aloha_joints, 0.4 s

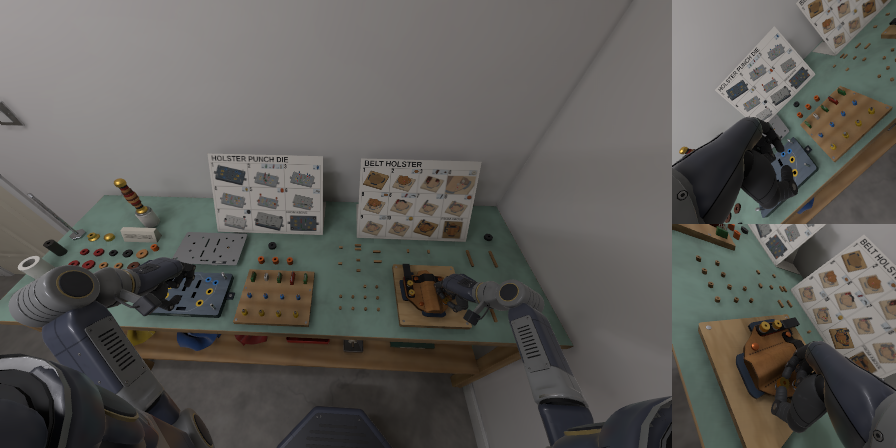R joints 82 29 -78 75 58 -57 -53, 467 -316 37, 0 0 -100, 83 55 0, 5, tips 19 32 107, 19 59 108, 7 45 62, -10 43 56, -22 42 50. L joints 69 12 -22 118 36 -103 -40, 361 370 232, 0 0 -100, -98 18 0, 11, tips 18 -28 106, 18 -65 108, 6 -43 74, -10 -40 66, -22 -39 60. Torso joints 730. Base. Head 3 48. Camera 111 4 770, 67 3 -74, 5 -100 0
[1.206, 0.218, -0.388, 2.060, 0.630, -1.806, -0.698, 0.12, 0.018, -0.028, 0.106, 0.018, -0.065, 0.108, 0.006, -0.043, 0.074, -0.010, -0.040, 0.066, -0.022, -0.039, 0.060, 1.423, 0.506, -1.364, 1.309, 1.007, -0.994, -0.928, 0.05, 0.019, 0.032, 0.107, 0.019, 0.059, 0.108, 0.007, 0.045, 0.062, -0.010, 0.043, 0.056, -0.022, 0.042, 0.050, 0.730, 0.000, 0.000, 0.000, 0.052, 0.838]

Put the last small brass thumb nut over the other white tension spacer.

[1.204, 0.219, -0.389, 2.058, 0.629, -1.805, -0.695, 0.12, 0.018, -0.028, 0.106, 0.018, -0.065, 0.108, 0.006, -0.043, 0.074, -0.010, -0.040, 0.066, -0.021, -0.039, 0.060, 1.456, 0.456, -1.369, 1.331, 0.920, -0.957, -0.841, 0.00, 0.019, 0.037, 0.105, 0.020, 0.052, 0.104, 0.007, 0.045, 0.062, -0.010, 0.043, 0.056, -0.021, 0.041, 0.051, 0.730, 0.000, 0.000, 0.000, 0.054, 0.838]
